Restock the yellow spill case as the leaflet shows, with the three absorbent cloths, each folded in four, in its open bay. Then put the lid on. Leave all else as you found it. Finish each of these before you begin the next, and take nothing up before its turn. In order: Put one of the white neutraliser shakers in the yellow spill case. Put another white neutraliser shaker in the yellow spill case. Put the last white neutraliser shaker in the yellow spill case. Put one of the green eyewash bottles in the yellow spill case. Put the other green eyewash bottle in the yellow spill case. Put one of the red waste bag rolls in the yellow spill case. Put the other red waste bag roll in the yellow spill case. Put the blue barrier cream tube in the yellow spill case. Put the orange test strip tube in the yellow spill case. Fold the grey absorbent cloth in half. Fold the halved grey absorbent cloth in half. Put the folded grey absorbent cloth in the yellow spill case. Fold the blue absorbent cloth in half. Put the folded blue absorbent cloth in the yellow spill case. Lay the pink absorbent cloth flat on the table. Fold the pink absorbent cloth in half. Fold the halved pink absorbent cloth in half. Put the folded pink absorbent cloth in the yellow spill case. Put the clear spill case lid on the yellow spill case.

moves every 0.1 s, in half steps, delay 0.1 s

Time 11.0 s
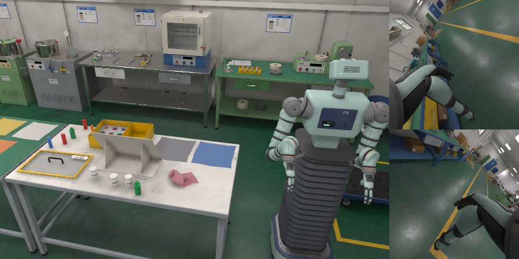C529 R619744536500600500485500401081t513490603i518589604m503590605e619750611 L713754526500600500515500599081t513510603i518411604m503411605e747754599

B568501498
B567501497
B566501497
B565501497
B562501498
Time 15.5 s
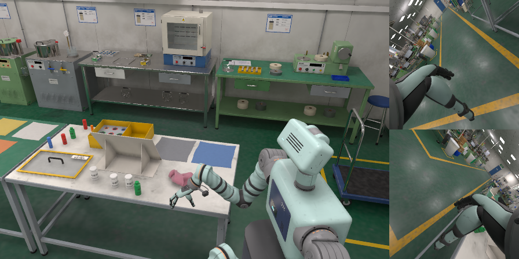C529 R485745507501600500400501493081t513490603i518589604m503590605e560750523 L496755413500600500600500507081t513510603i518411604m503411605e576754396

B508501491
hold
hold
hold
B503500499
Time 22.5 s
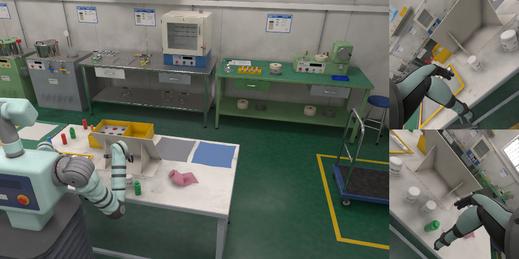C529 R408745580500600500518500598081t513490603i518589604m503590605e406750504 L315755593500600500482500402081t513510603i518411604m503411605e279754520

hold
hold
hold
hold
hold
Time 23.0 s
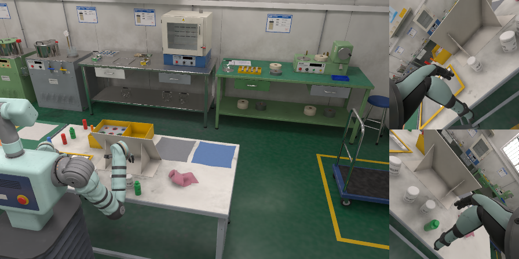C529 R409745580500600500518500598081t513490603i518589604m503590605e406750504 L316755593500600500482500402081t513510603i518411604m503411605e279754520

hold
hold
hold
hold
B500501498
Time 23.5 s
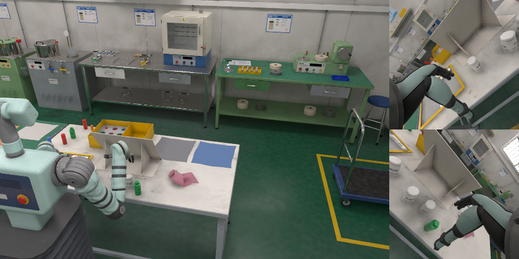C529 R409745580500600500518500598081t513490603i518589604m503590605e406750504 L316755593500600500482500402081t513510603i518411604m503411605e279754520

B499504492
B498507484
B497511477
B497514471
B496517464
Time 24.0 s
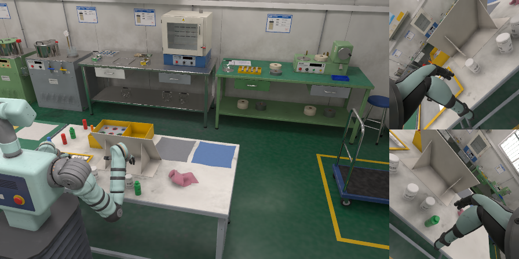C529 R410745574500600500525500597081t513490603i518589604m503590605e402750498 L318755593500600500475500403081t513510603i518411604m503411605e276754523

B496520457
B495523451
B495526445
B495528440
B494530436
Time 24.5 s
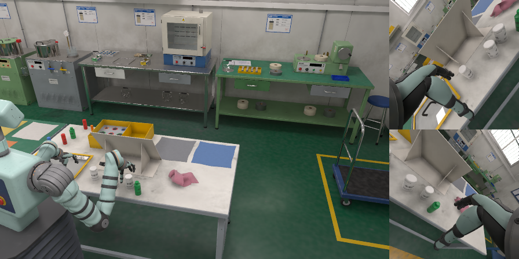C529 R411745555500600500543500590081t513490603i518589604m503590605e388750483 L324755592500600500457500410081t513510603i518411604m503411605e270754532

B493532432
B494535427
B494536424
B493537422
B493538420
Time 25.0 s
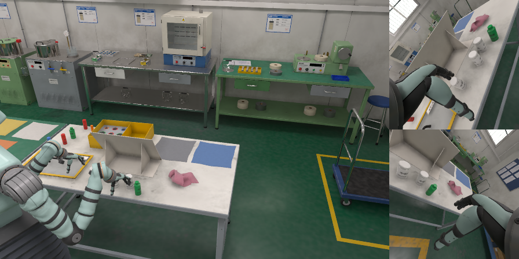C529 R405745530500600500567500574081t513490603i518589604m503590605e363750466 L333755590500600500433500426081t513510603i518411604m503411605e264754547

B493538419
B493538419
B494539419
B494539419
B493537420
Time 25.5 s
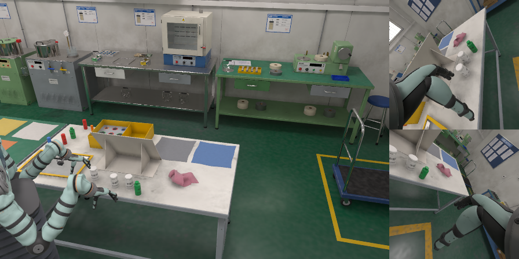C529 R391745504500600500587500550081t513490603i518589604m503590605e332750457 L341754584500600500413500450081t513510603i518411604m503411605e262754565

B493536423
B494535426
B494534429
B494532432
B494529437
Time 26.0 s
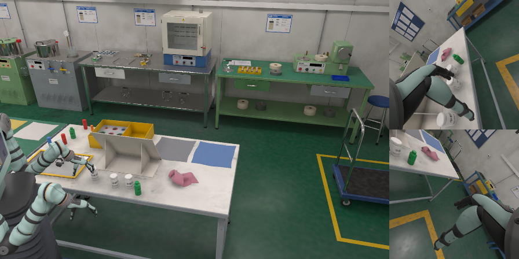C529 R372745486500600500597500523081t513490603i518589604m503590605e302750458 L347755577500600500403500477081t513510603i518411604m503411605e266754581

B495527442
B495525447
B495522453
B496519460
B497516467
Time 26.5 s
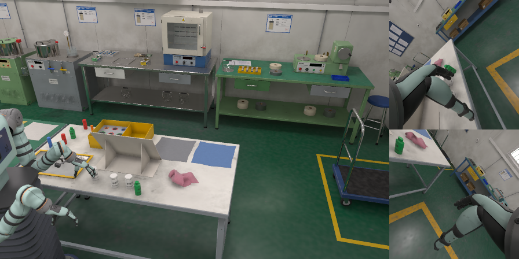C529 R357744477500600500600500504081t513490603i518589604m503590605e282750463 L349755571500600500400500496081t513510603i518411604m503411605e271754591

B497513473
B498509480
B499506487
B499503494
hold
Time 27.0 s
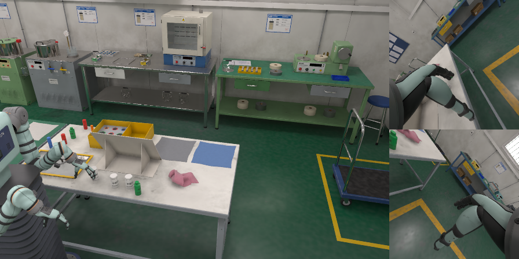C529 R351745475500600500600500497081t513490603i518589604m503590605e276750466 L350755569500600500400500503081t513510603i518411604m503411605e273754594

hold
hold
hold
hold
L499498516500496500500e503502516
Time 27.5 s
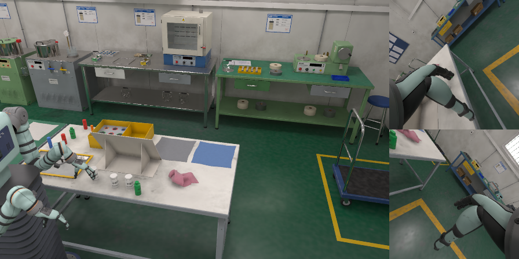C529 R351745475500600500600500497081t513490603i518589604m503590605e276750466 L350755569500600500400500503081t513510603i518411604m503411605e273754594

L498500532500492500500e506504535
L497502548500486500500e505504551
L496504562500480500500e502502564
L495506573499476498500e501500580
L493512583500474500500e493496588
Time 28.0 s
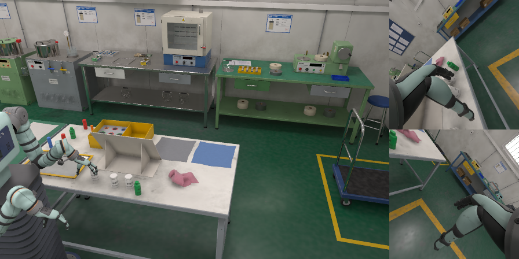C529 R351745475500600500600500497081t513490603i518589604m503590605e276750466 L350756583500600500401500488081t513510603i518411604m503411605e274754610

L491516587500474500500e482496569
L489516583500474500500t500498501i500502501m500502500e469498546
L487520579500476500500t500493502i500504501e465498537
L486522578500478500500t500498501i500502501e464496540
L482526578502480499500t500495501i500502501e458494542
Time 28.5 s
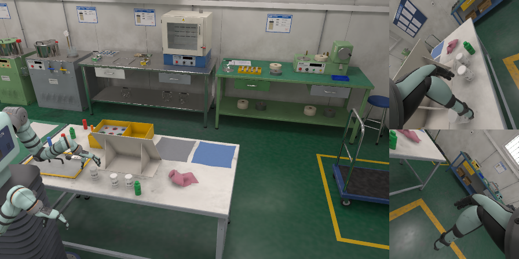C529 R351745475500600500600500497081t513490603i518589604m503590605e276750466 L347762606500600499406500465081t513506605i518414605m503412605e265753625

L481528576502482499500t500487502i500508502m500505501e456490541
L480530569500482500500t500498500i500502500m500502500e459488535
L481528558500484500500t500498500i500502500m500505500
L484522541500490500500t500503498i500497498m500504499
L489514528502494499500i500497498m500504500
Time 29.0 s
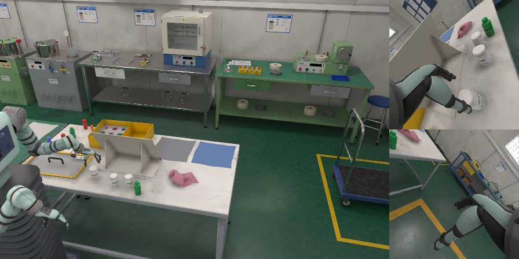C529 R351745475500600500600500497081t513490603i518589604m503590605e276750466 L342770623500600499413500451070t513502605i518421607m504417605e255751633

L494506514502496499500i500497498
Li500497498
Lt500497501i500494499m500501500
Lt500491501i500498499m500503500
Lt500501500i500497498m500500499
Li500498499m500499500
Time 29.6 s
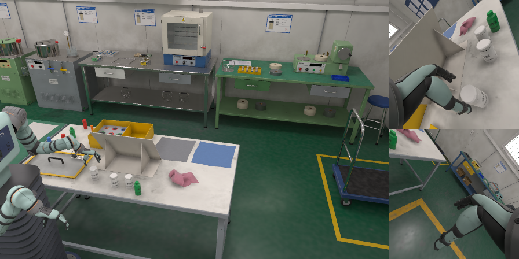C529 R351745475500600500600500497081t513490603i518589604m503590605e276750466 L342772625500600500413500450064t513497605i517420607m504421605e253750634

L497494499i500497498
Li500496498
hold
hold
L497502499t500495501i501495499m500502500
L497508499t500486501i500501500m500505500
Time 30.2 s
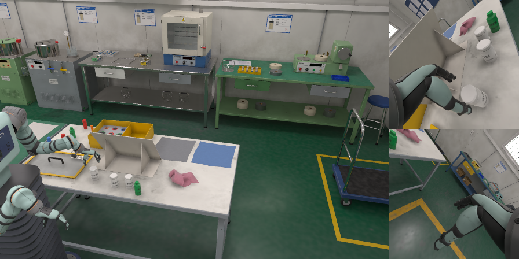C529 R351745475500600500600500497081t513490603i518589604m503590605e276750466 L341771625501600500413501450069t513502604i517421607m504419605e253750634

L499514498t500499500i501497498m500502500
L499520498t500500499i500501499m500503500
L499524498498500501500m500501500
L499526498t500500499i500503499m500502500
L499526498t500499500m500502500
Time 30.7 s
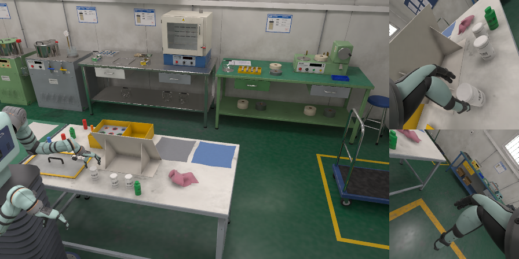C529 R351745475500600500600500497081t513490603i518589604m503590605e276750466 L342777624500600499414500450064t513498604i518420606m504423605e252750635

L499522498i500504500m500502500
L499514498t500496500i500501500
L499510498t500499500i500503500
Li500502500e503498507
hold
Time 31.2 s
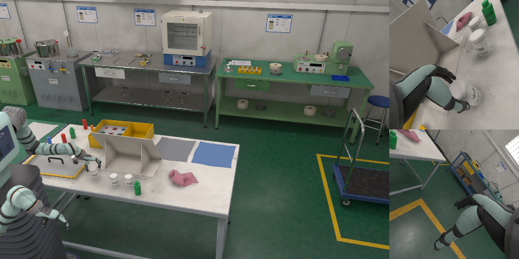C529 R351745475500600500600500497081t513490603i518589604m503590605e276750466 L342783624500600499414500450058t513495604i518425605m504425605e251750635

hold
hold
Lt500495500i500505500m500505500
hold
Lt500495500i500505500m500505500
Lt500495500i500505500m500505500
